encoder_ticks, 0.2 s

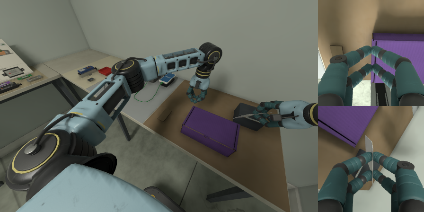R joints 105 56 -95 109 89 -55 14, 560 -135 195, 50 40 -76, 56 52 64, 0, tips 19 -3 129, 19 8 130, -19 8 130, -19 -3 129. L joints 94 23 -85 67 -89 98 -44, 569 124 142, 0 0 -100, 3 -100 0, 0, tips 18 7 130, 19 -6 131, -19 -4 130, -19 9 130. Torso joints 591. Base. Camera 121 45 511, 58 39 -72, 56 -83 0
3240,2687,963,3290,3057,1422,2212,0,19,-3,129,19,8,130,-19,8,130,-19,-3,129,3122,2306,1085,2813,1033,3165,1550,0,18,7,130,19,-6,131,-19,-4,130,-19,9,130,591,0,0,2048

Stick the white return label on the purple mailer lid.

3165,2677,1029,3229,3290,1414,1866,0,19,6,125,19,-8,122,-19,-8,122,-19,11,121,3122,2305,1085,2813,1033,3164,1550,0,18,4,129,19,-3,129,-19,-1,129,-19,6,129,591,0,0,2048
